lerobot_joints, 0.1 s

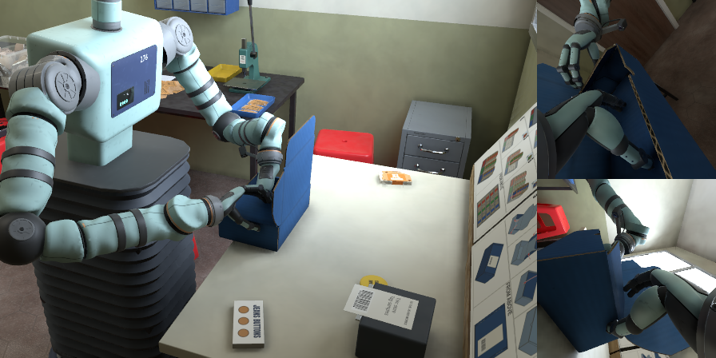R joints 26 55 -47 117 -8 -1 24, 457 -88 858, 69 42 -59, 3 80 60, 54, tips 11 5 104, 18 73 105, 4 71 105. L joints 30 19 -30 108 70 -91 -8, 433 26 792, 17 1 -99, -19 98 -3, 81, tips 12 12 102, 17 -90 104, 3 -90 105. Torso joints 221. Base. Camera 802 -1000 1462, -30 83 -47, 94 35 2
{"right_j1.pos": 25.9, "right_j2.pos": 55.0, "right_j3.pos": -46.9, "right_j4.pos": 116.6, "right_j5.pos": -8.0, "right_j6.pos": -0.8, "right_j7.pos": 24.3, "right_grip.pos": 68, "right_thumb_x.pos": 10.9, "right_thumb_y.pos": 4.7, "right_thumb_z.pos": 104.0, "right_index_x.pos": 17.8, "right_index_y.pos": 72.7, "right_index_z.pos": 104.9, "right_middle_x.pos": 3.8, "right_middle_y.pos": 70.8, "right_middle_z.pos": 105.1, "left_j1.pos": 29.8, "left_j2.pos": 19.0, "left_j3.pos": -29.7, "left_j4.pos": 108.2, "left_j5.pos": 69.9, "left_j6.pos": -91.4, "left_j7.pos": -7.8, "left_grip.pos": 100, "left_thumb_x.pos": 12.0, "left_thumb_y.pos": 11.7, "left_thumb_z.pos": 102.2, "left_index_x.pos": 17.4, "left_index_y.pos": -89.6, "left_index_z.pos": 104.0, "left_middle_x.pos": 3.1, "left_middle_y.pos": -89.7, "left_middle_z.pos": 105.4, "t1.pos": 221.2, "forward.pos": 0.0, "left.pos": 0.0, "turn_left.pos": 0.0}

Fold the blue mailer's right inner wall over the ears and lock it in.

{"right_j1.pos": 34.0, "right_j2.pos": 58.3, "right_j3.pos": -54.9, "right_j4.pos": 117.0, "right_j5.pos": -5.1, "right_j6.pos": -7.8, "right_j7.pos": 26.3, "right_grip.pos": 63, "right_thumb_x.pos": 12.8, "right_thumb_y.pos": 8.3, "right_thumb_z.pos": 104.6, "right_index_x.pos": 18.3, "right_index_y.pos": 71.8, "right_index_z.pos": 104.5, "right_middle_x.pos": 3.8, "right_middle_y.pos": 71.5, "right_middle_z.pos": 105.0, "left_j1.pos": 29.1, "left_j2.pos": 18.7, "left_j3.pos": -29.7, "left_j4.pos": 106.6, "left_j5.pos": 69.6, "left_j6.pos": -89.8, "left_j7.pos": -9.8, "left_grip.pos": 92, "left_thumb_x.pos": 17.1, "left_thumb_y.pos": 3.6, "left_thumb_z.pos": 103.2, "left_index_x.pos": 17.3, "left_index_y.pos": -89.6, "left_index_z.pos": 104.0, "left_middle_x.pos": 5.5, "left_middle_y.pos": -83.2, "left_middle_z.pos": 106.8, "t1.pos": 220.3, "forward.pos": -0.1, "left.pos": -0.1, "turn_left.pos": 0.0}
